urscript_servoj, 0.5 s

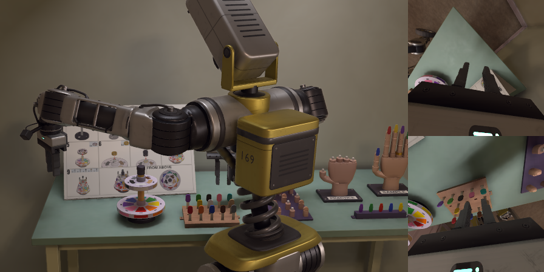R joints 63 51 -79 124 -101 88 105, 316 -154 109, -13 9 -99, -56 -83 0, 24. L joints 95 34 -113 55 106 -77 110, 581 300 152, 0 0 -100, 100 3 0, 32. Torso joints 433. Base. Camera -931 851 774, 76 -57 -31, -59 -81 3
servoj([1.0987, 0.8822, -1.3782, 2.1579, -1.7575, 1.5406, 1.8371]) # right
rq_move(199) # right
servoj([1.6613, 0.5863, -1.9664, 0.9550, 1.8424, -1.3353, 1.9209]) # left
rq_move(181) # left
set_torso([0.433])
set_base([0.000, 0.000, 0.0000])

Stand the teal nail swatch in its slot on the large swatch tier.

servoj([0.9875, 0.9358, -1.4392, 2.1088, -1.8649, 1.4311, 1.6797]) # right
servoj([1.6619, 0.5866, -1.9668, 0.9566, 1.8417, -1.3351, 1.9222]) # left
